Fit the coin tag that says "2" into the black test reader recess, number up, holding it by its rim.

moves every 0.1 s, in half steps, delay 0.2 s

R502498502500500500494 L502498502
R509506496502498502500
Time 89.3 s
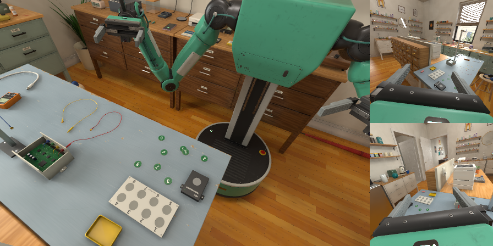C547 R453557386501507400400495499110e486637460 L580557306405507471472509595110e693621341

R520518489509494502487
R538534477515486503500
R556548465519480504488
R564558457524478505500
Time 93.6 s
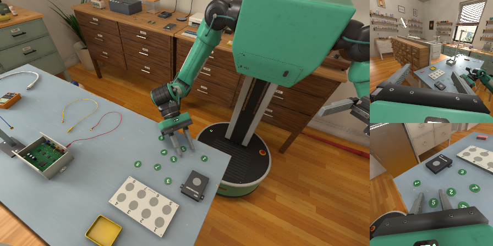C547 R511631340543559431415500448039e502645457 L580557306405507471472509595110e693621341

hold
R500494500
R493486495
R464480477
R440484462
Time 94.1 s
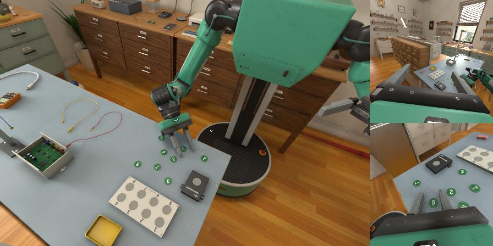C547 R511630340543559431415500448039e502645457 L580557306405507471472509595110e693621341

R452496468e477488462
R476508483e496496480
R492512494
R499510496 L501498504
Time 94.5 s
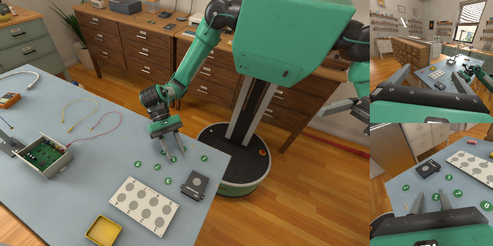C547 R501628333543559431415500447039e496642450 L580557306405507471472509595110e693621340

R502506498
R500504500
hold
hold
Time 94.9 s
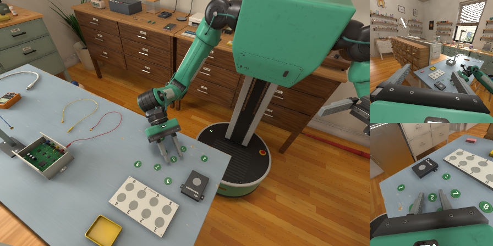C547 R500631332543559431415500448039e497642449 L580557306405507471472509595110e693621341

hold
R500500502500500502497
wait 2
R498500500500500500497
hold
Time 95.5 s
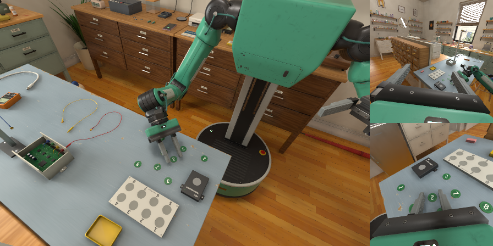C547 R500631332542559431415500448036e497642449 L580557306405507471472509595110e693621341

R498498500500500500497
hold
R500498502500500500497
hold
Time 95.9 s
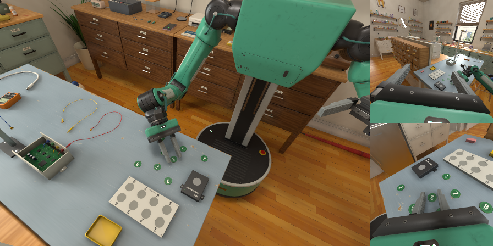C547 R500631332543559431415500447030e496642449 L580557306405507471472509595110e693621341

R501500504500500500497
hold
R500500502500500500497
hold
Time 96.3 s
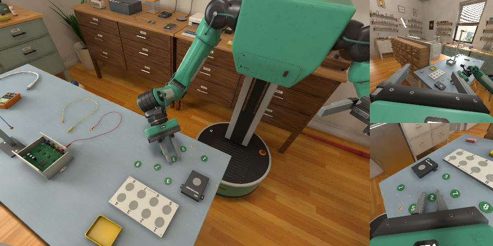C547 R500631332543559431415500447025e496642449 L580557306405507471472509595110e693621341

R500498500
R502488500500500502500
R507476496502500502500
R526460478505500503500
R547452455507500505500e499486422
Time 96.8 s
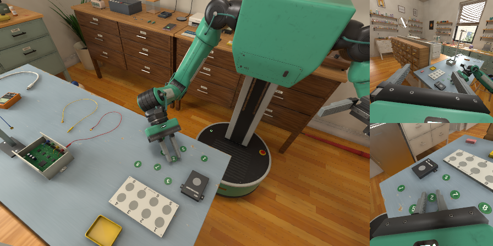C547 R501628331542560432415500447024e495642447 L580557306405507471472509595110e693621341

R563468441510500506500e513488413
R566490438507500505500e522490423
R551506454503500503500e524496452
R529514473
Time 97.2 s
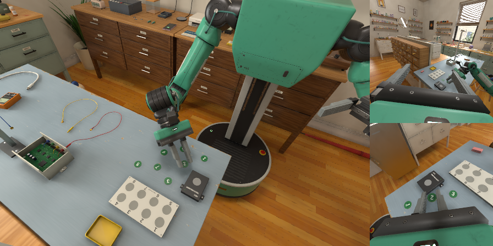C547 R511622321540565435415500447024e496640434 L580557306405507471472509595110e693621341

R513512487500500500500
R507508494
R502506498
hold
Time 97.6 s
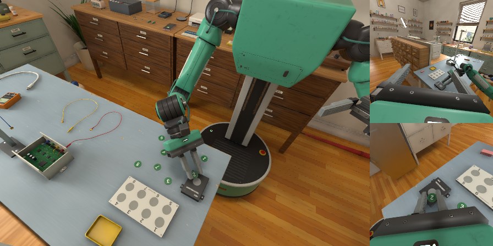C547 R517625314540566436415500447024e500639428 L580557306405507471472509595110e693621341

R500500502
hold
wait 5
R505500495
R509502486
